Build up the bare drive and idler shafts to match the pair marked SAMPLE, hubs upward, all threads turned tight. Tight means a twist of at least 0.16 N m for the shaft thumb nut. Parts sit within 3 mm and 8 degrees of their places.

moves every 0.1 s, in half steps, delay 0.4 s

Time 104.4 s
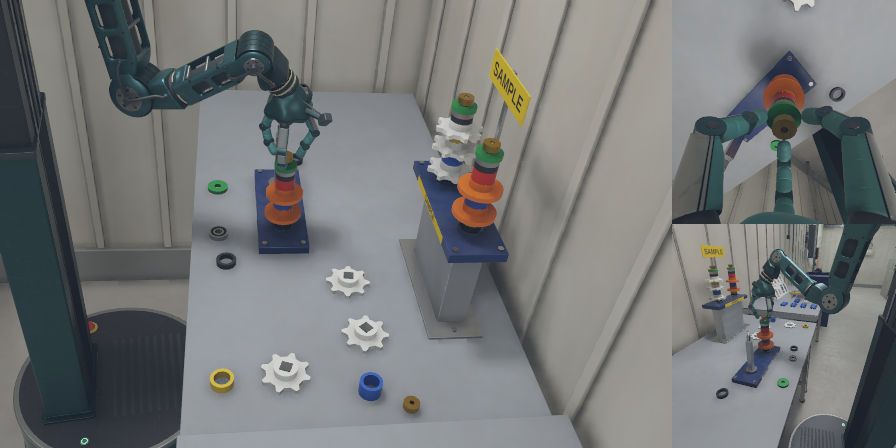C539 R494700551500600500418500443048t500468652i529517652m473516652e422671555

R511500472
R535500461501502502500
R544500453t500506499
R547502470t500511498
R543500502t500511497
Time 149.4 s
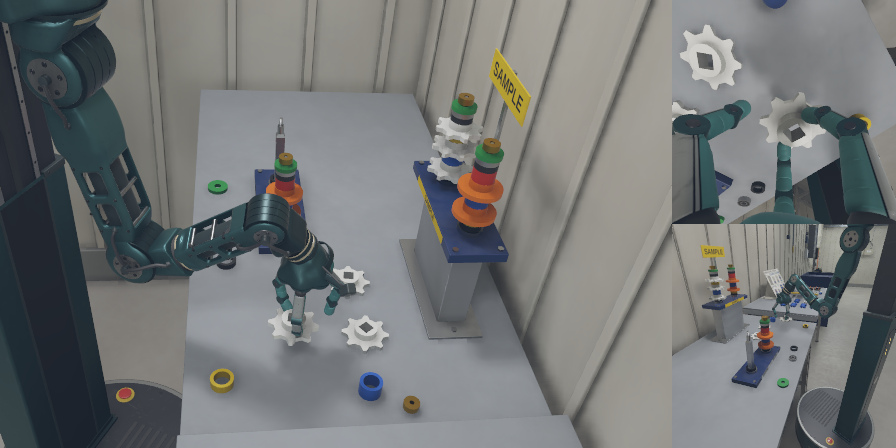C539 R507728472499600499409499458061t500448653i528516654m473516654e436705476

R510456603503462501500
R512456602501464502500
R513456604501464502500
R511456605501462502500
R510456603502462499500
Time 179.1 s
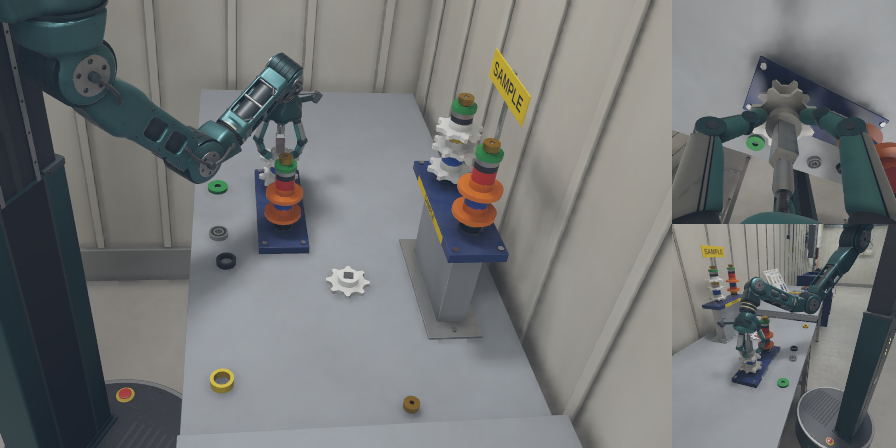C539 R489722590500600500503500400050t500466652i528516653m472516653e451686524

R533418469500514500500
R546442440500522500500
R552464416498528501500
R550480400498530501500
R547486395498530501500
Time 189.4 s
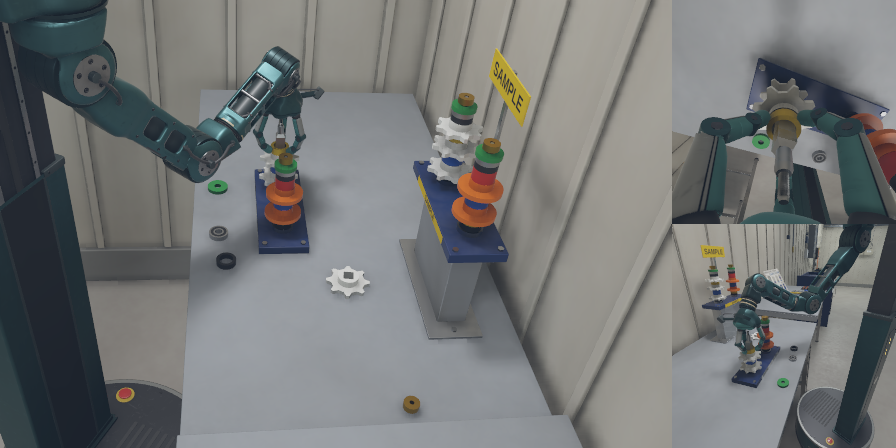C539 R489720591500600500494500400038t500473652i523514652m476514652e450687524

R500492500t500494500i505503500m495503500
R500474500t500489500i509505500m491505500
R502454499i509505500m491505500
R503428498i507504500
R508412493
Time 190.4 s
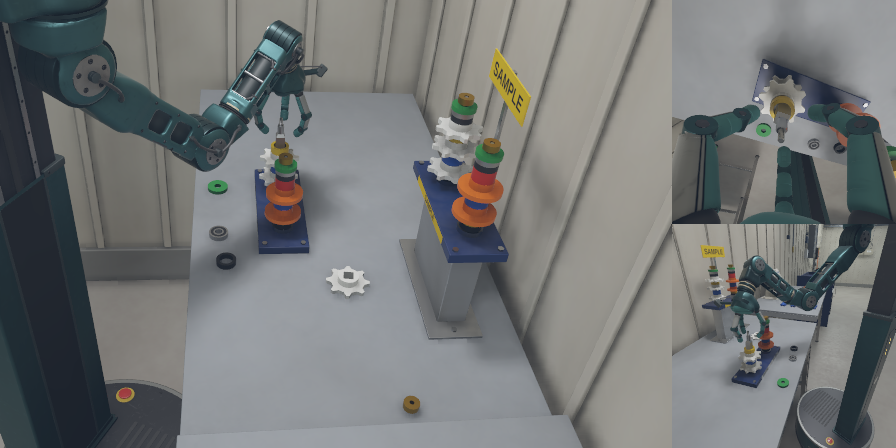C539 R493701587501600501494501400066t500459652i536521653m465520652e455681528

R574518412498504501500
R569524413498504501500
R564532411500504500500
R550542408499506498500
R537552406500506500500
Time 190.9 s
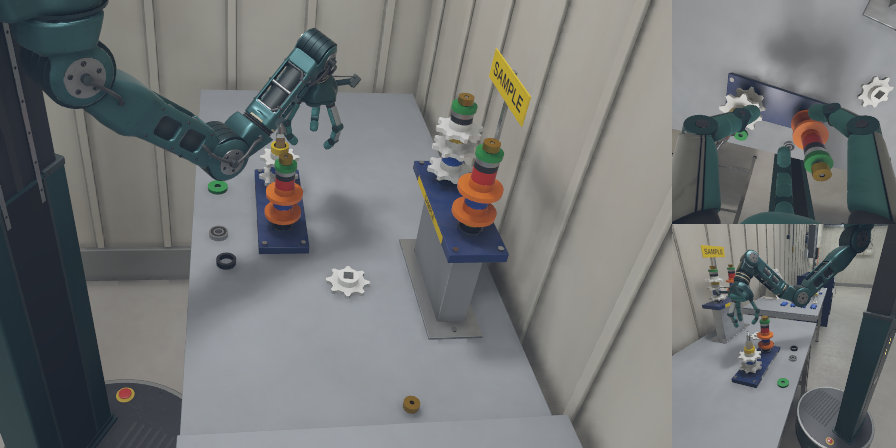C539 R511702568500600501490501400066t500459652i536521653m464521652e465681517

R527560405500506500500
R526562406500506500500
R524562407499506498500
R522562408499506498500
R521562406500506500500
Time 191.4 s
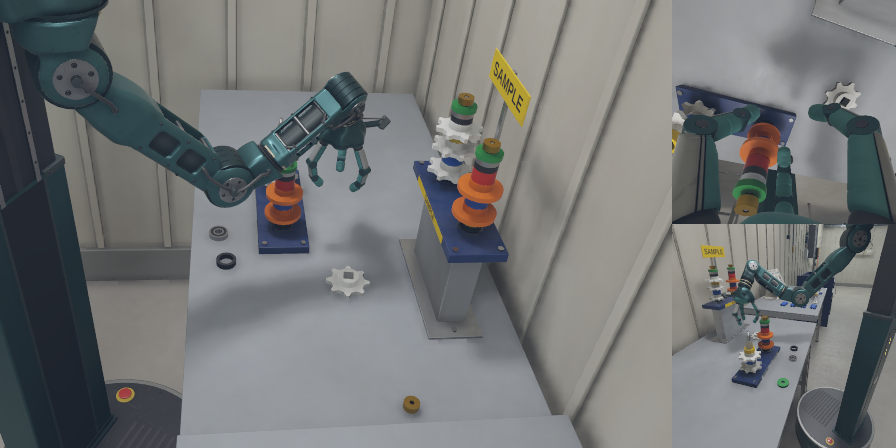C539 R523714544499600501485501401066t500459652i536521653m464521652e467687502

R521558411500506500500
R517546430
R510532454
R506516478
hold
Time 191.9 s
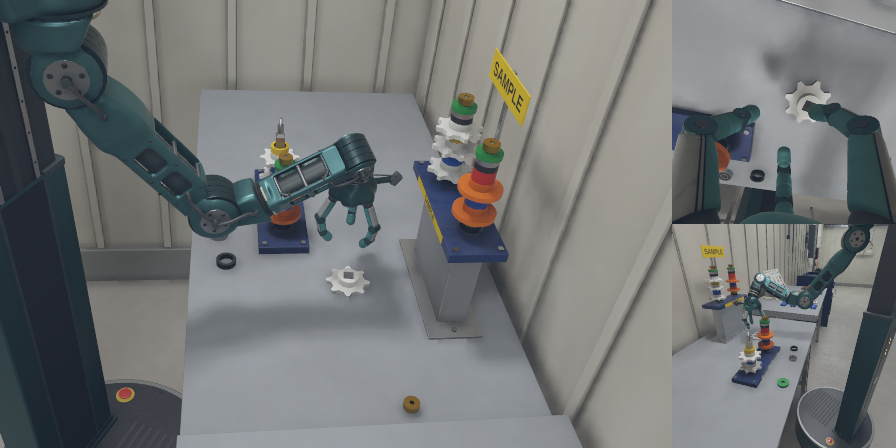C539 R529730519500600501480501402066t500459652i536521653m464521652e464692489

hold
hold
hold
R499514498498502501500t500502500i497499500m502499500
R499530498t500504500i496497500m504498500
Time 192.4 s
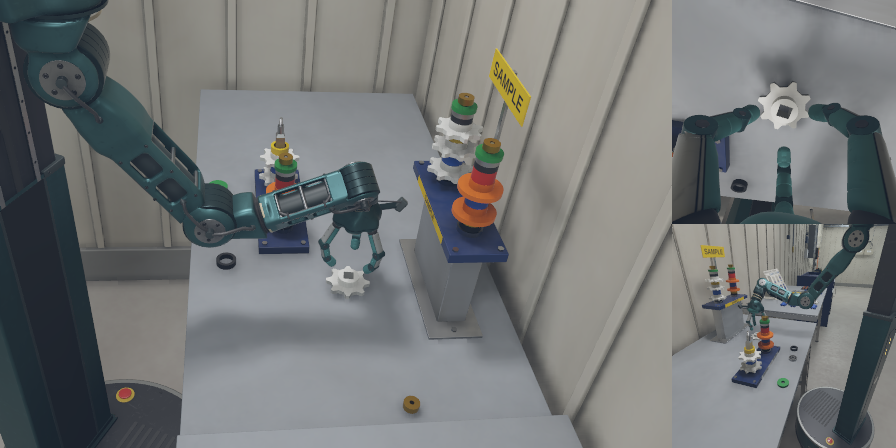C539 R530735513500600501479501402066t500459652i536521653m464521652e463693487

R497546499
R497552499t500504500i496497500m504498500
R499544498t500504500i496497500m504498500
R499528498t500504500i496497500m504498500
R499514498t500504500i496497500m504498500
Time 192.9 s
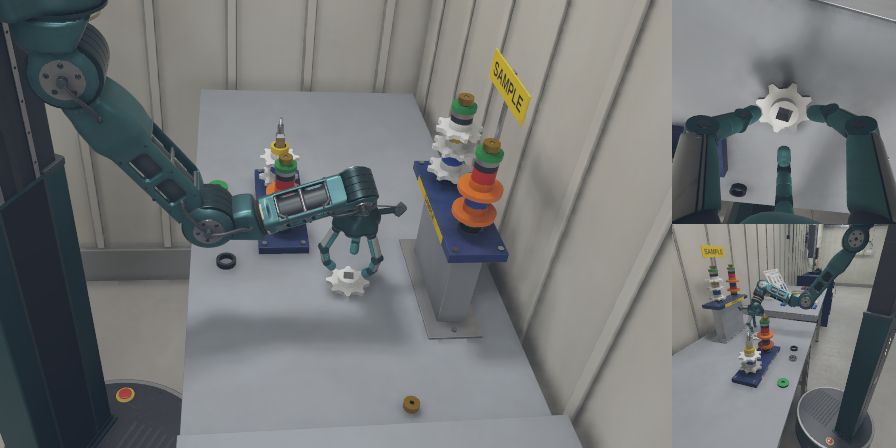C539 R530740513499600500479500402059t500462652i533519653m467519652e462694487

Rt500504500i496497500m504498500
Rt500504500i496497500m504498500
Rt500504500i496497500m504498500
Rt500504500i495497500m504498500
Rt500499500i500500499m504498500
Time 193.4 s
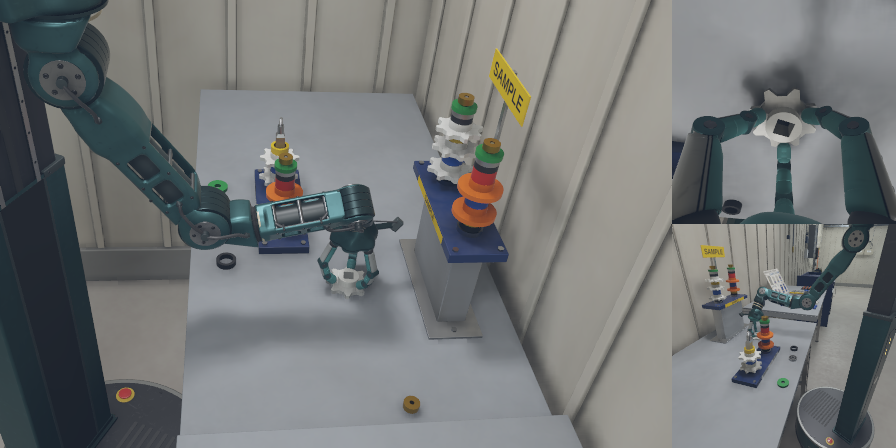C539 R530747513499600500479500402047t500468652i527515653m472516652e461694486

Rt500502499i496498498m503499499
Rt500507498i490494496m508495497
Rt500513496i484490494m514492494
Rt500514495i482490492m516491492
R500496500t500512496i484490493m515491493
R501484502t500509497i487492495m512493495
R499466505t500510496i486492494
R494442522500498500500
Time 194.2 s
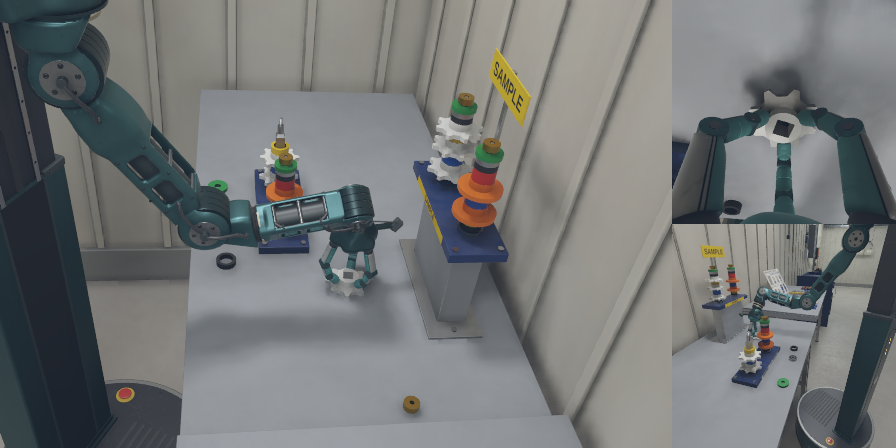C539 R530747513499600500479500402039t500472652i524514652m477514652e461694486

R487424540
R483420561500496500500
R478426576
R476430584498496501500
R474434585498496501500t500509497i487492495
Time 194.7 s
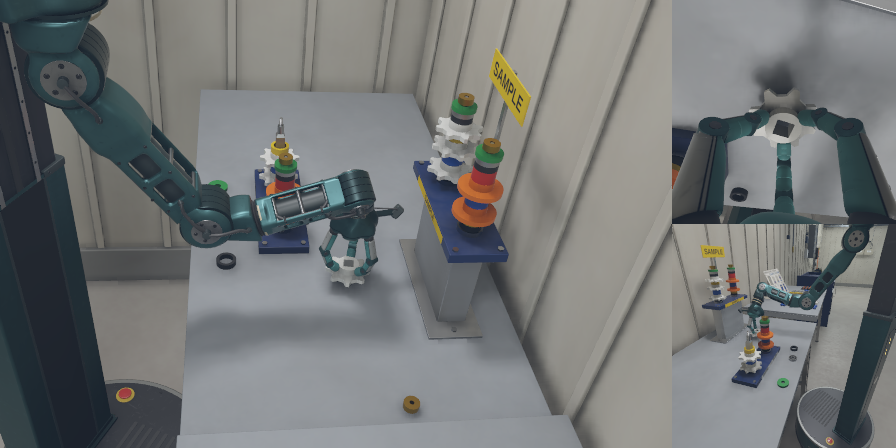C539 R529736517500600500479500402039t500472652i524514652m477513652e462694488

R475436587500496500500
R474438585501496502500
R472436586501496502500
R470436587500494500500
R463440587502494499500
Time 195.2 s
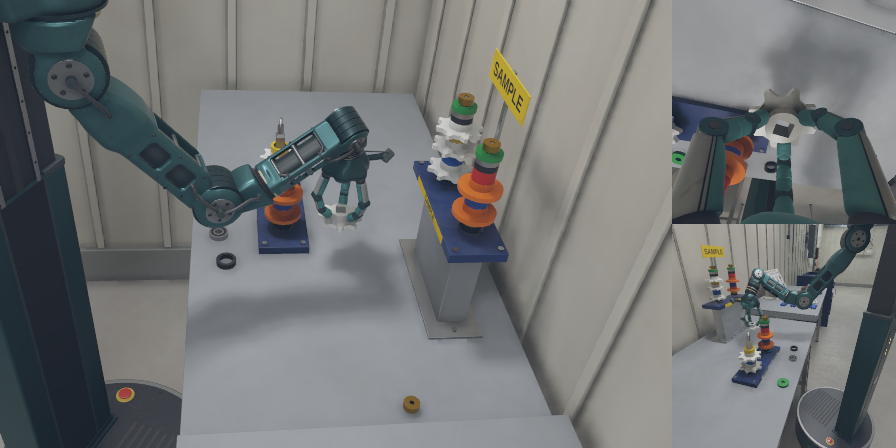C539 R522718539500600499483499401039t500472652i524514652m477513652e465690500

R458442586
R450446581500496500500
R445448579500496500500
R437454579501496502500
R435460578501494502500
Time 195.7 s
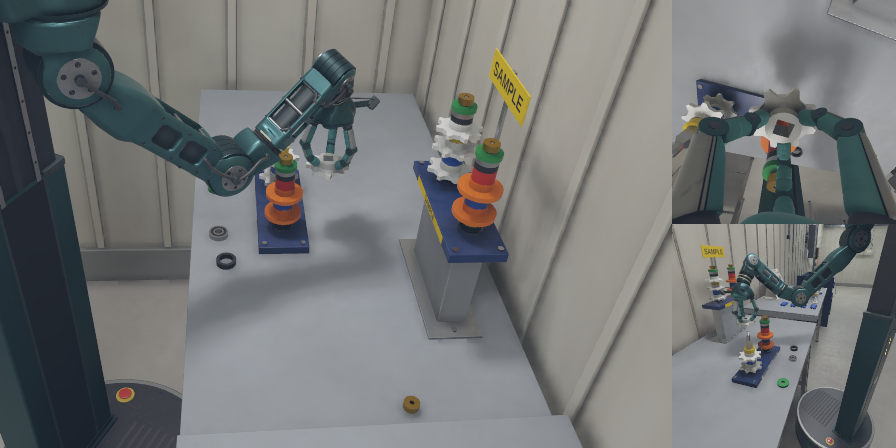C539 R512700564500600500487500401039t500472652i524514653m477513652e466682514

R431478576500494500500
R434494569500496500500
R447508552502496499500
R465514535
R483512515
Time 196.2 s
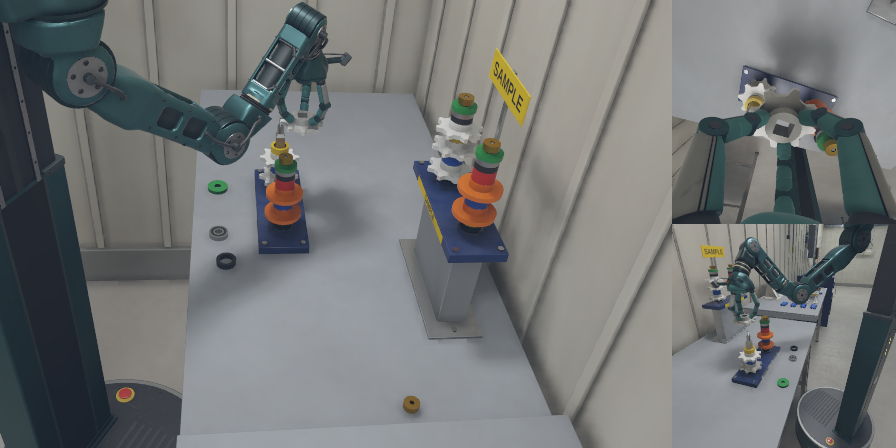C539 R497691582499600499492499400039t500472652i524514653m477513652e461676529

R495504503
Ri488492495m511493495
Ri488492495m511493495
R500502500i488491495m511493495
R500510500498498501500i488491495m511493495
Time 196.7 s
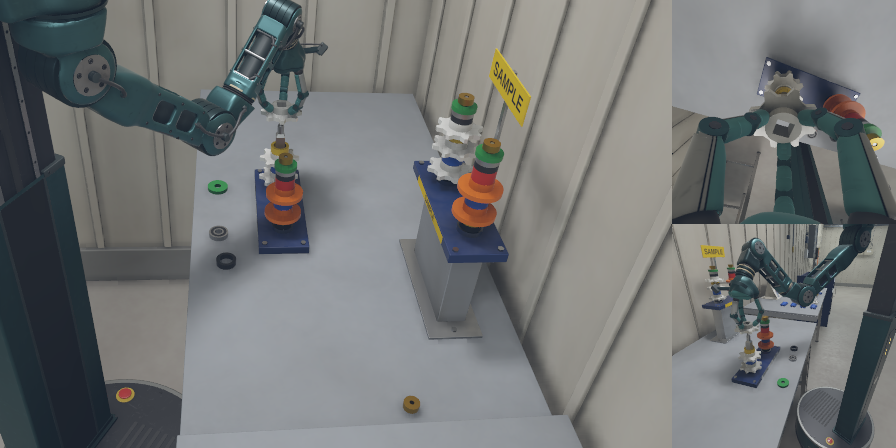C539 R489693591500600500493500400039t500472652i524514653m477513652e456677532

R501522497i488491495m511493495
R501534497i488491495m511493495
R499542498i488491495m511493495
R500544500i488491495m511493495
R500544500i488491495m511493495
R500546500i488491495m511493495
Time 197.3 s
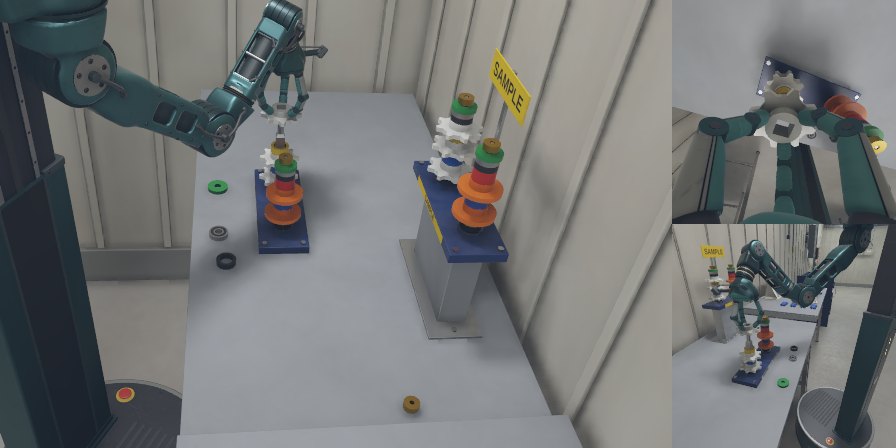C539 R489697590499600499494499400039t500472652i524514653m477514652e455678531

R500546500i488491495m511493495
R500538500i488491495m511493495
R500526500i488491495m511493495
R500512500i488491495m511493495
Ri488491495m511493495
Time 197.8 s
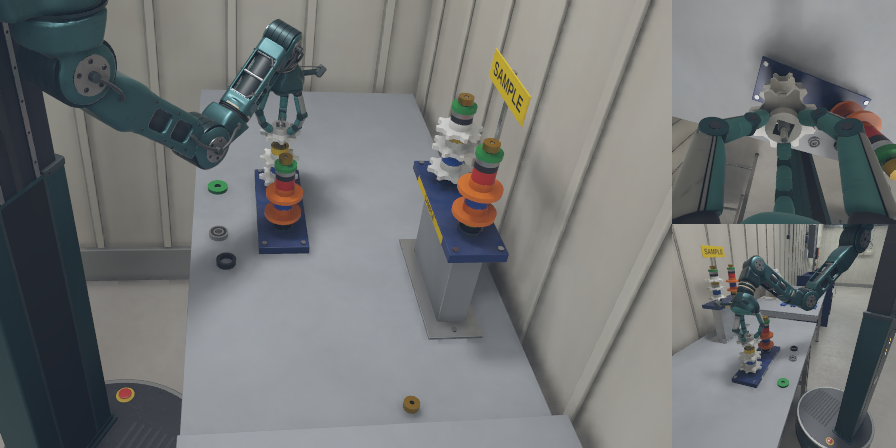C539 R489709590499600499494499400039t500472652i524514653m477514652e453683528

Ri488491495m511493495
Ri488491495m511493495
Rt500507498i491493496m509494497
R499500498t500502499i497498499m503498499
R499502498t500499500i501500500m499500500
R500500500t500499500i501501500m499501500
Rt500498500i502501500m498501500
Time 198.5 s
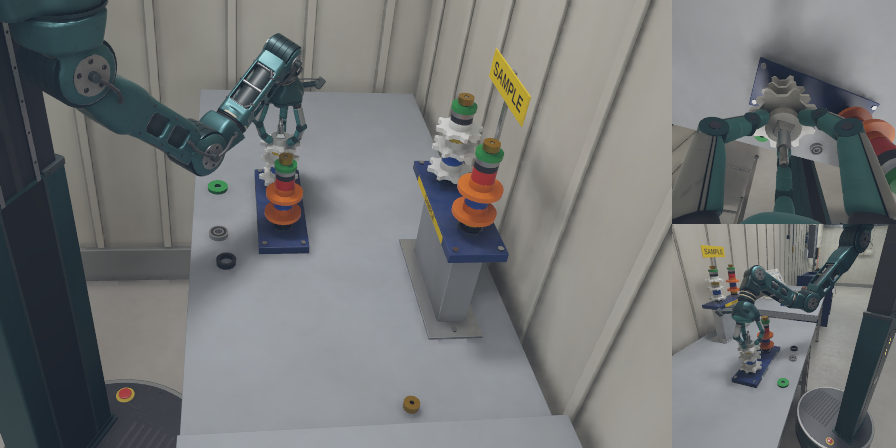C539 R489713590499600499494499400039t500472652i524514653m477514652e452684526

R500498500t500498500i502501500m498501500
R500494500t500494500i506503500m495503500
R500478500t500489500i510506500m490506500
R497460499t500491500
R490446494
R478442487
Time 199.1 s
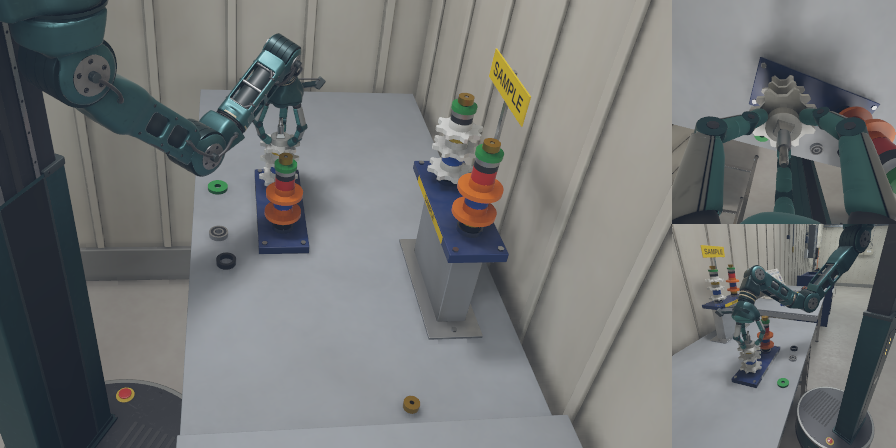C539 R489713590499600499494499400045t500468652i526515653m474515653e452684527

R458464469500502500500
R441492447500504500500
R437516426498506501500
R446528413498508501500
R456538405498508501500
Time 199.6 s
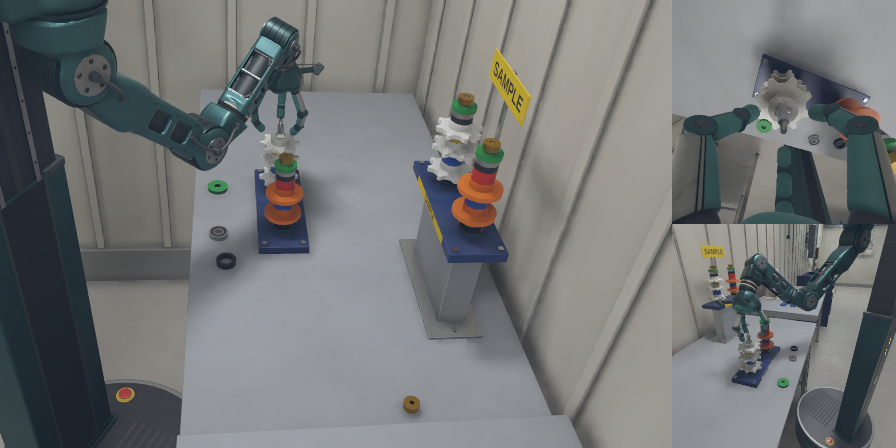C539 R486702589500600500494500400066t500459652i536521653m464521653e452683528

R462540404498508501500
R466542404498508501500
R471544403498508501500
R473546404498506501500
R478550404498506501500
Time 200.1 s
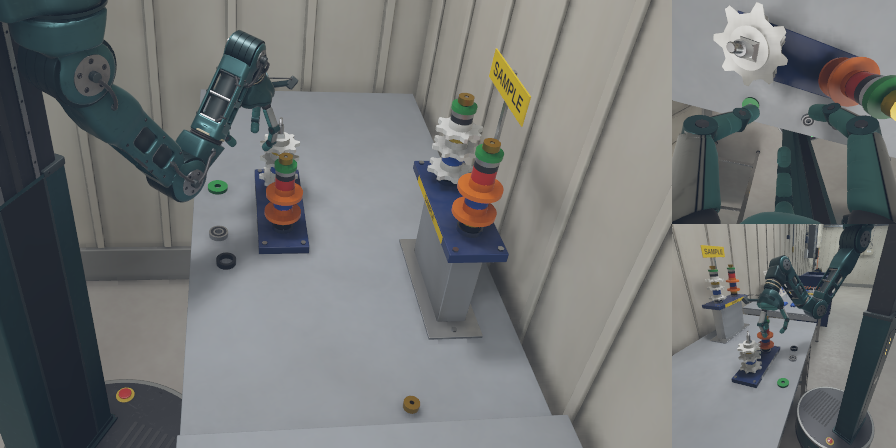C539 R472707568500600500488500401067t500459652i536521653m464521653e440698512

R485556409498506501500
R492562412498506501500
R500570421500506500500
R506572431500506500500
R506558448
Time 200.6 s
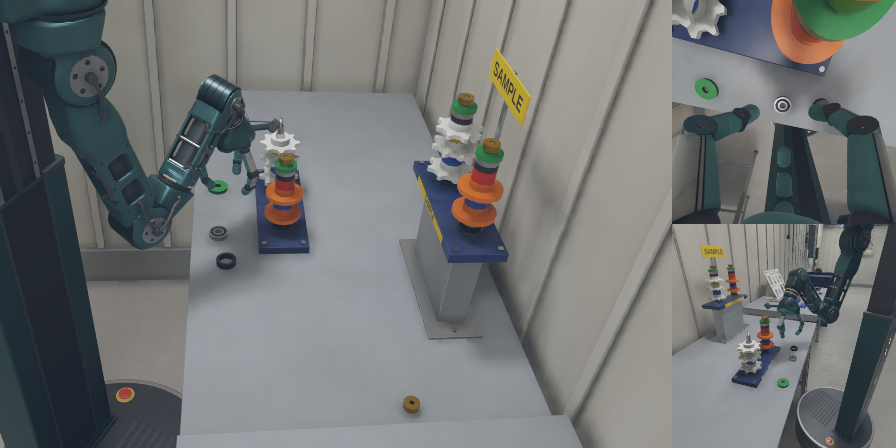C539 R465719543500600500482500402067t500459652i536521653m464521653e425707489

R506538466
R504520484
hold
hold
hold
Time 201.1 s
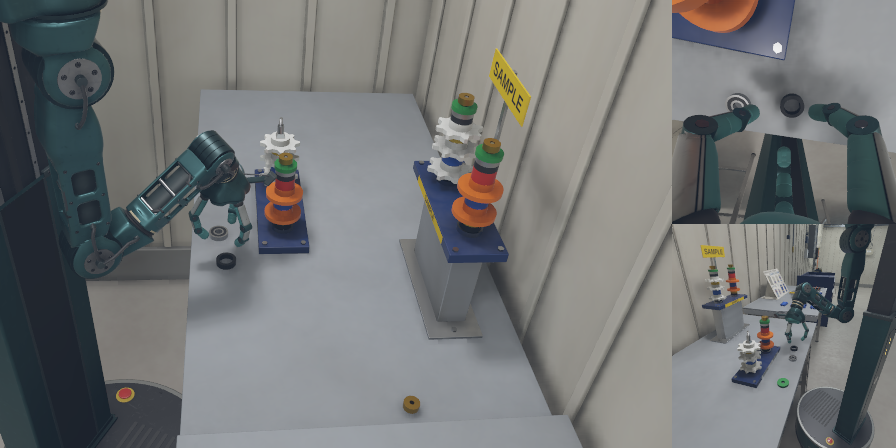C539 R465736525499600500477500403067t500459652i536521653m464521653e411708477

R500514500500502500500t500505500i495497500m505497500
R500530500
R499546498
R499552498499500498500t500505500i495497500m505497500
R499546498i495497500m505497500
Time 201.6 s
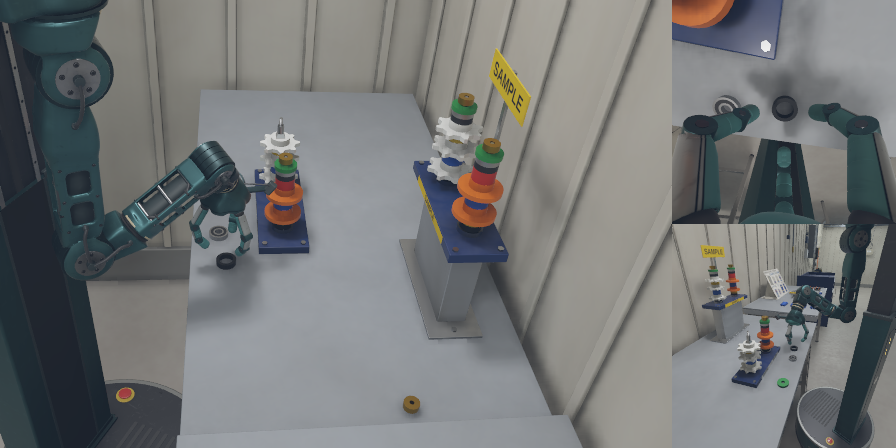C539 R465738524499600500477500403065t500459652i536521653m465520653e410708477

R500530500t500505500i495497500
R500514500t500505500i495497500m505497500
Ri495497500m505497500
Rt500504500i495497500
Rt500504500i495497500m505497500
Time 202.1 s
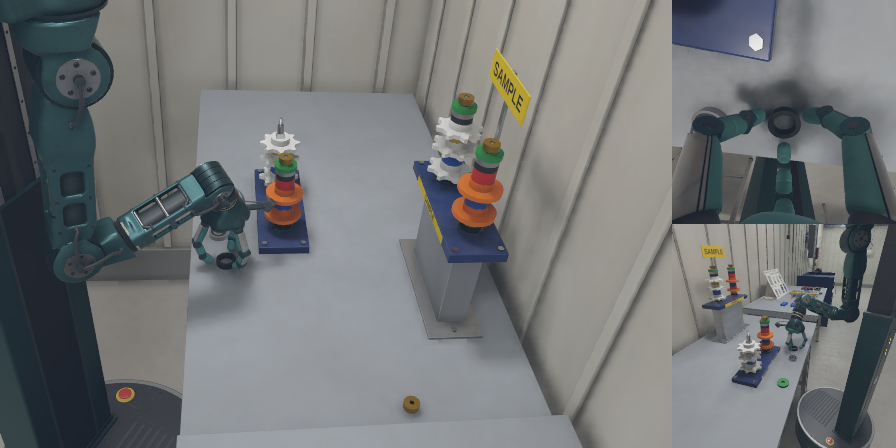C539 R465749523500600499477499403048t500467652i528516653m472516653e406707474

Rt500504500i498499500m505497500
Rt500502499i496497498m504498498
Rt500505498i491495496m509495496
Rt500509496i486492493m513493493
Ri487492494m512493494
Rm512493495
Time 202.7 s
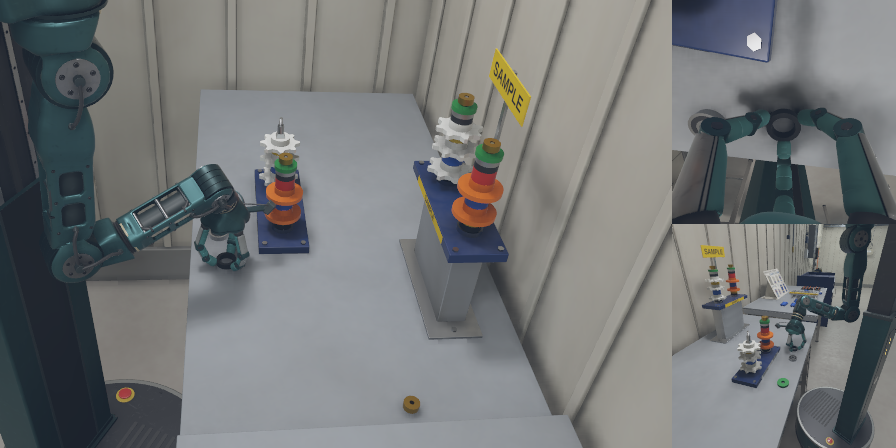C539 R465750523500600499477499403038t500472653i524514653m477513653e406707474

R500498500i488493495m511494495
R500484500t500507498i490494496m510494496
R499466503t500506498m509495497
R501440513i491495497m508495497
R499418526t500506498i492495497
R499406542500498500500
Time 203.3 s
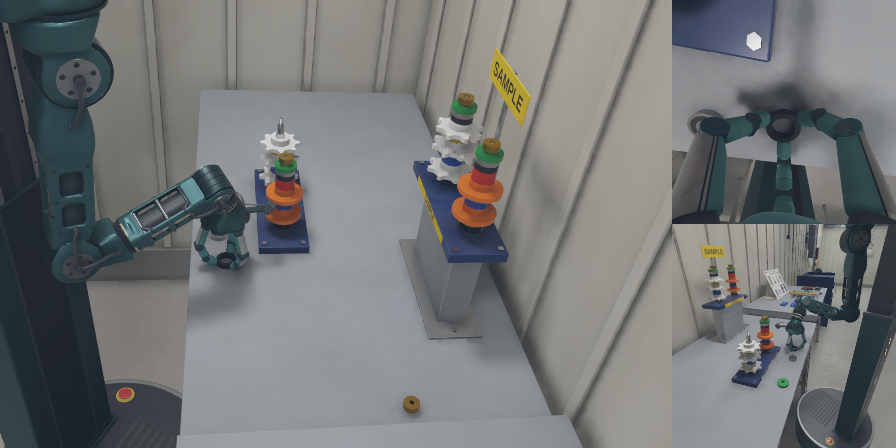C539 R465750523500600499477499403036t500473652i522513652m478513652e406707474

R499408554t500505498m508495497
R505416567499496503500i492495497m507496497
R511424577499496503500
R518432585500494500500
R521438587500494500500
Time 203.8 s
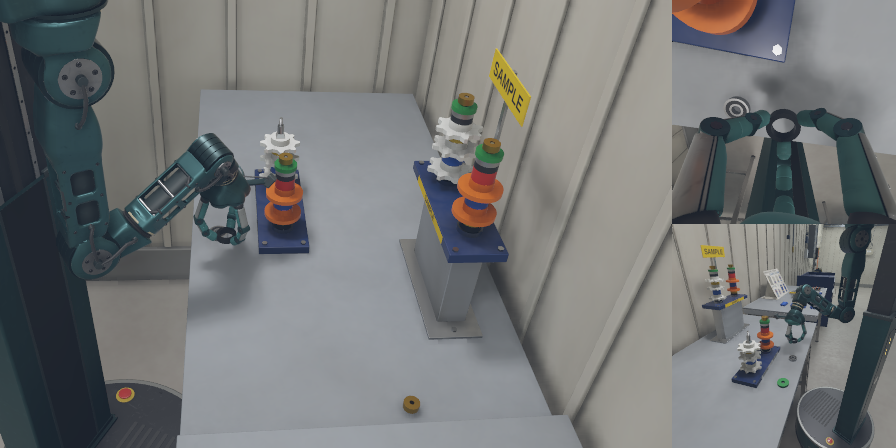C539 R465728532501600500478500403037t500473652i523513652m478513652e418708482

R525442590501494502500i493495497
R528444590501494502500
R531444588502494499500
R538446587502492499500
R542448587502492499500
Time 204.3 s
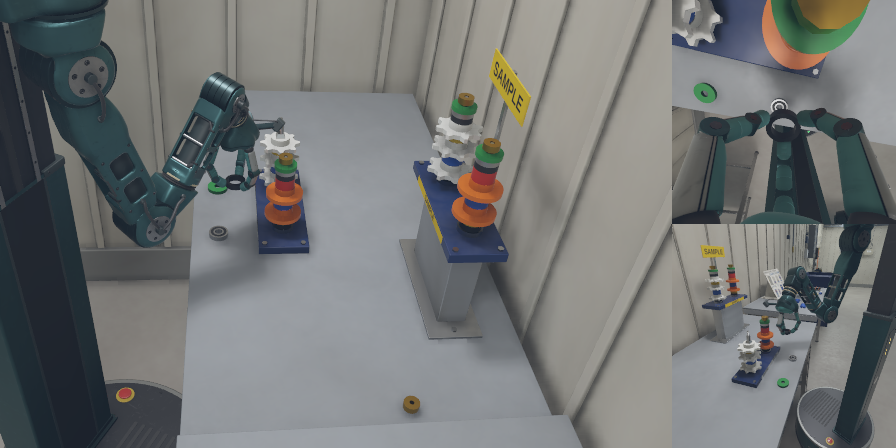C539 R469712551500600499482499402037t500472652i523513652m478513652e437702504

R547452586502492499500
R548466585502492499500
R548482581502492499500
R540500560502494499500
R527512538
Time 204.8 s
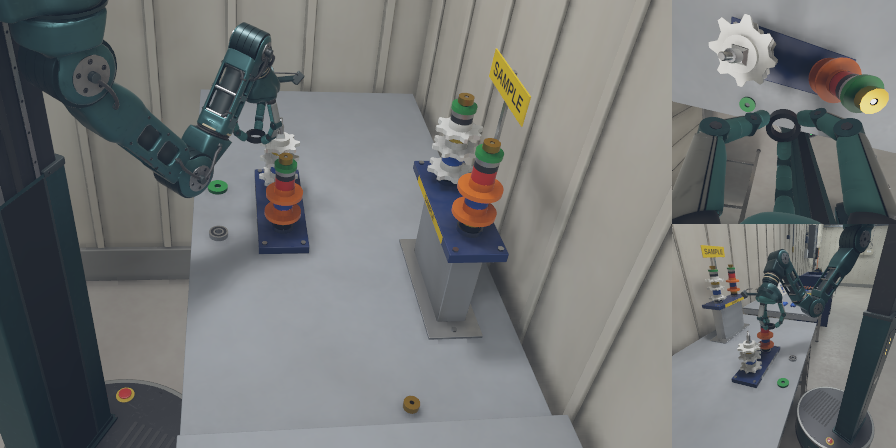C539 R479698575500600499488499401037t500472652i523513652m478513652e450687524

R515512517
hold
hold
hold
R501510497
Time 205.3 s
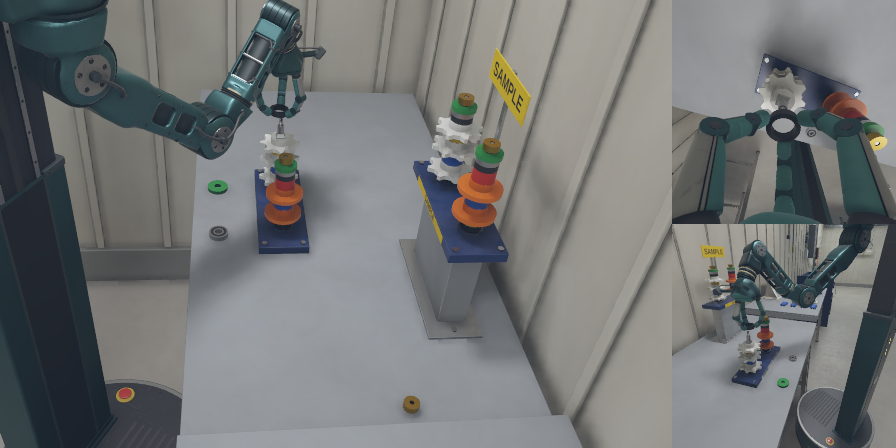C539 R489696591500600499493499400037t500472652i523513652m478513652e455677532

R501522497
R501534497
R499542498
R500544500
R500542500
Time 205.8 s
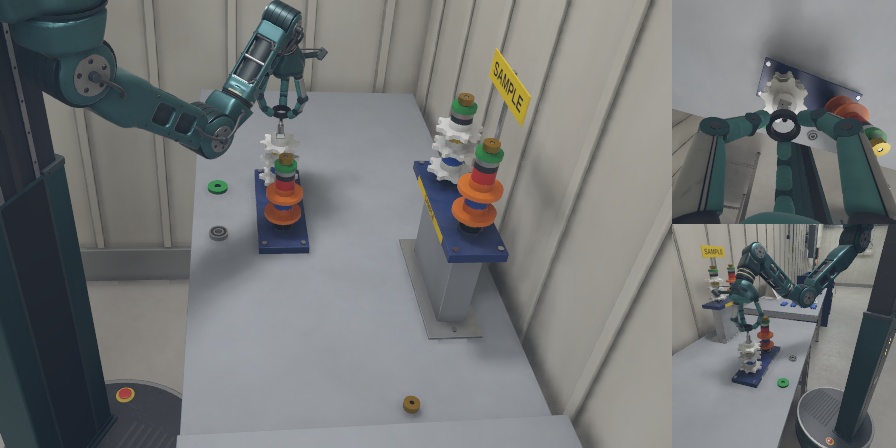C539 R489698591500600500493500400037t500472652i523513652m478513652e455679531

R500534500
R500526500
R500514500
hold
hold
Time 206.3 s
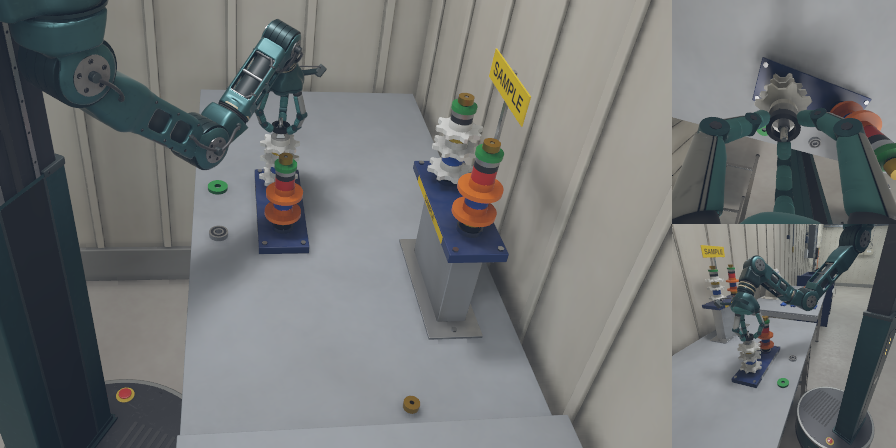C539 R489708591500600500493500400037t500472652i523513652m478513652e453683528

R500500500t500503499i496498499m503498499
R500502500t500501500i499500500m501500500
R500500500t500499500i501500500m499500500
Rt500498500i501501500m499501500
R500498500t500497500i502501500m498501500
R500494500t500497500i502501500m497501500
R500478500t500492500i508505500m492505500
R496462498500498500500t500489500i511506500m489506500
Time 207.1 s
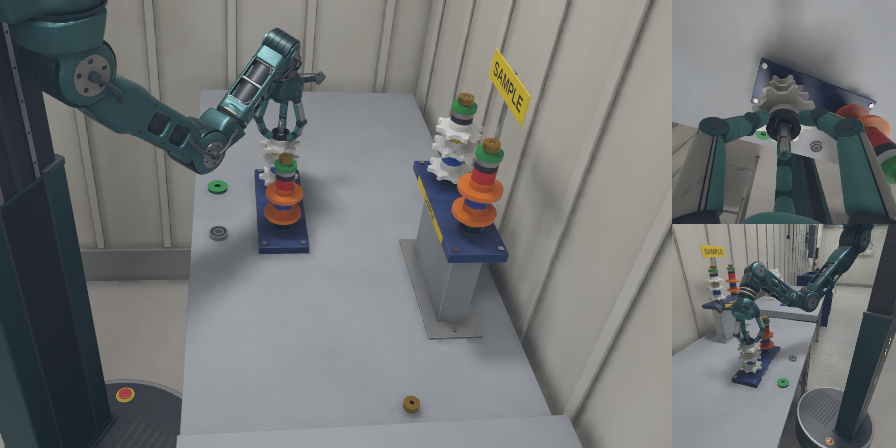C539 R489710591500600500493500400040t500471652i524514653m476514652e452684527

R482458490500496500500
R466466478500492500500
R449496461501486502500
R439528443501484502500
R438552430498482501500
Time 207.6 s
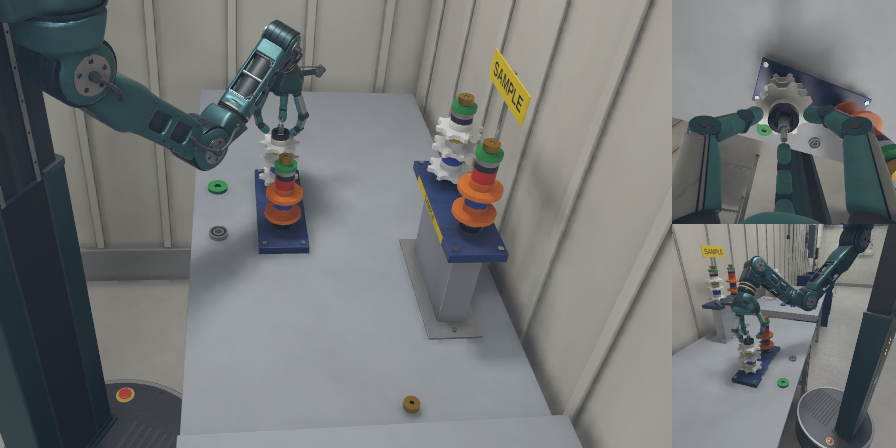C539 R488704590500600500495500400062t500460652i534519653m466519653e453682528

R444562426498482501500
R451566425498484501500
R455568424500484500500
R458568425500484500500
R460570424498484501500
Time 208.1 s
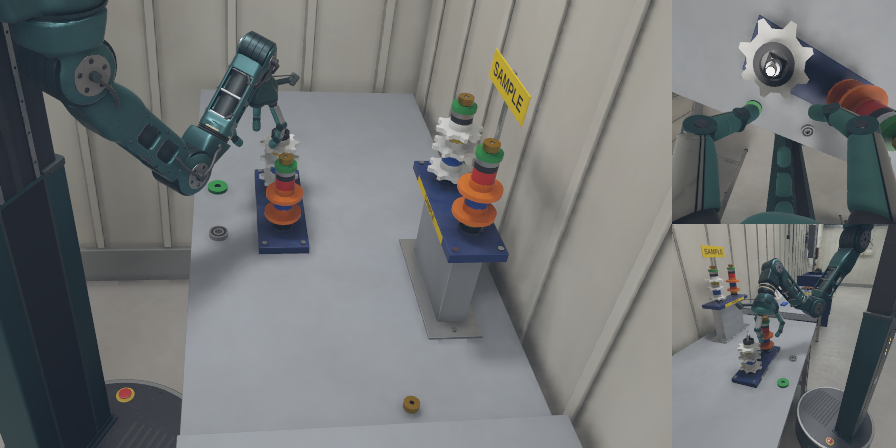C539 R473711575500600500509500400066t500458652i536521653m464521652e443695516

R464570424498484501500
R470566430498486501500
R478552443498490501500
R486536462500492500500
R493518483
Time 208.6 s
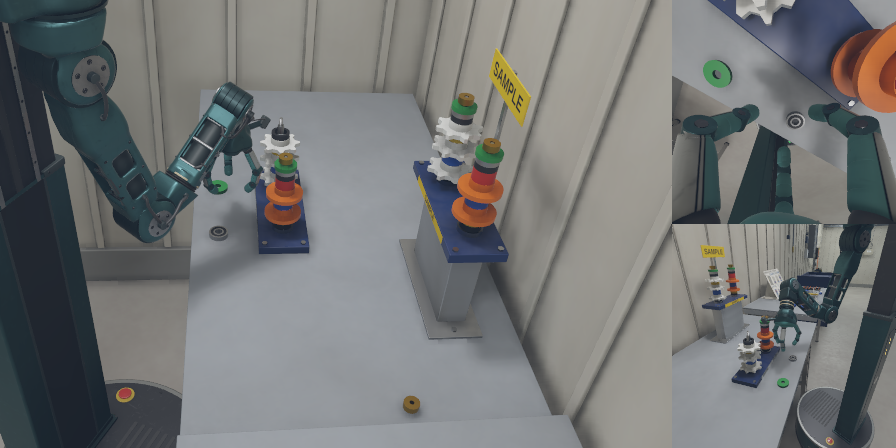C539 R462729555500600500523500403067t500458652i536521653m464521652e429705495

R497506495
hold
hold
R502514499t500504500i495497500m504497500
R501530497498500501500
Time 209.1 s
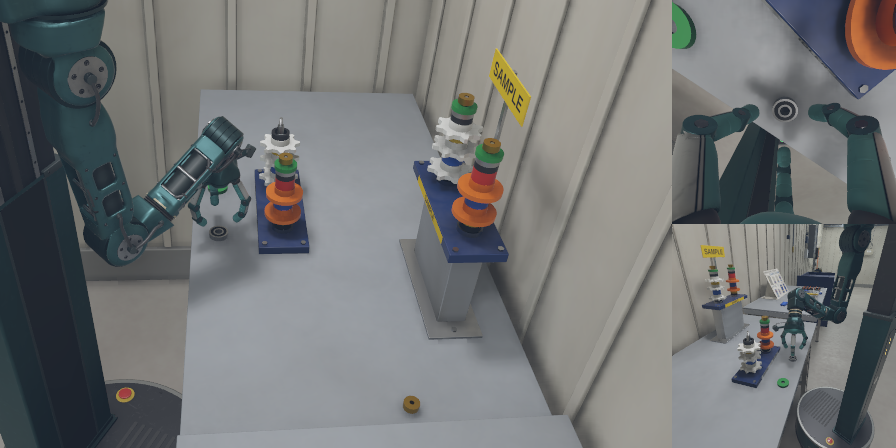C539 R459737546500600501529500404067t500458652i536521653m464521652e422707486

R501548497t500504500
R501554497t500504500i495497500m504497500
R499544498500502500500t500504500i495497500m504497500
R499530498t500504500i495497500m504497500
R500514500t500504500i495497500m504497500
Rt500504500i495497500m504497500
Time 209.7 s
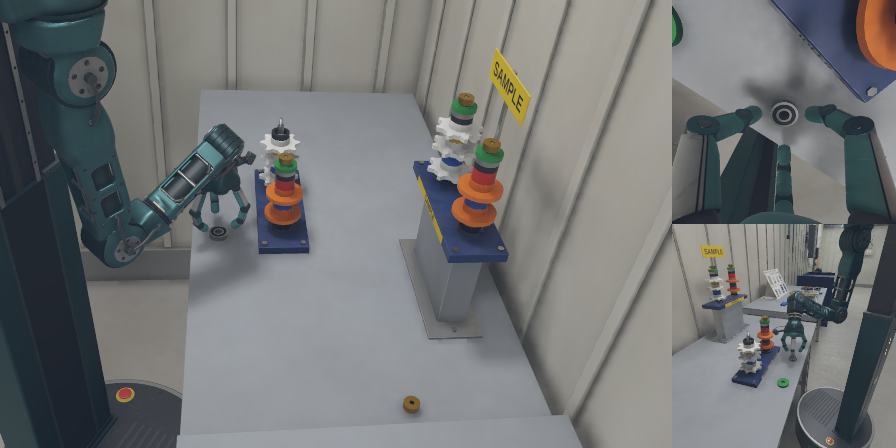C539 R459745546500600499529499404057t500462652i531518653m468518652e420708484

R498504501t500504500m504498500
Rt500504500i495497500m504498500
Rt500504500i496497500m504498500
Rt500504500i496497500m504498500
Rt500501500i497498499m502499499
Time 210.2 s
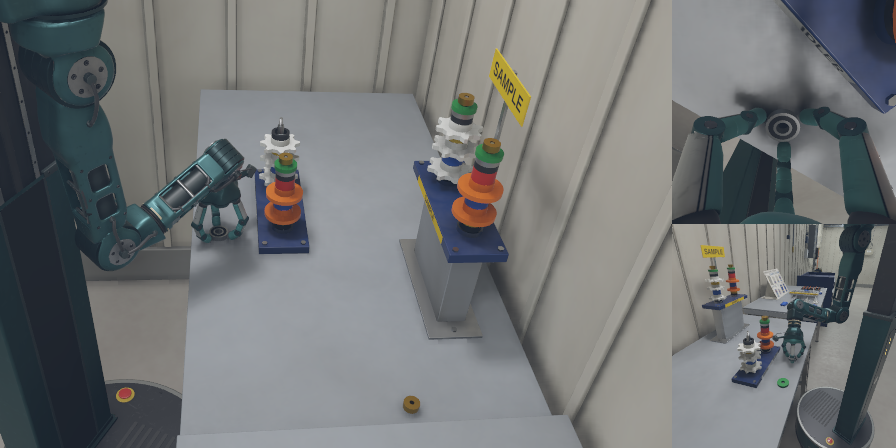C539 R459750546500600499528499404043t500469652i525514653m474515652e419708484

Rt500504498i493496497m507496497
Rt500508497i488493495m512493495
Rt500509496i487493494
R499500498t500508497i489493495
R499488498t500507498i490494496m509495496
R501470502t500506498i491495496
R506442515i492495497m508495497
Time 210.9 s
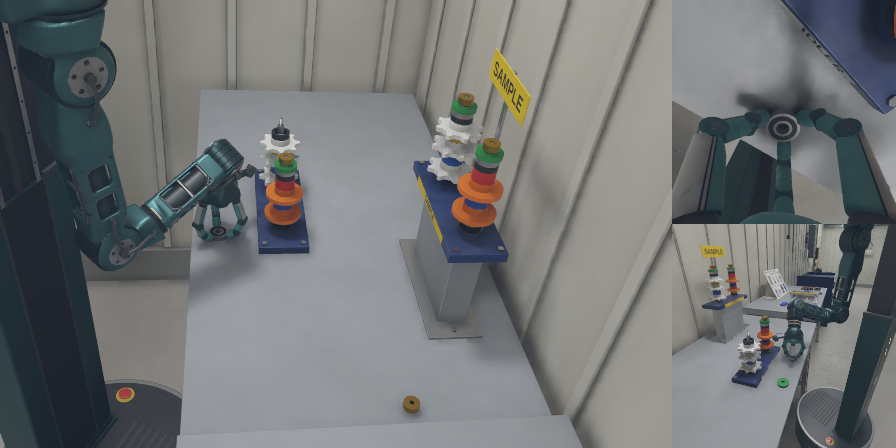C539 R459750546500600500528500404037t500472652i522513652m477513652e419708484

R514422527500502500500t500506498
R520412542500504500500i493496497m507496497
R526414552498506501500t500505498
R530416559498506501500
R534418561500506500500
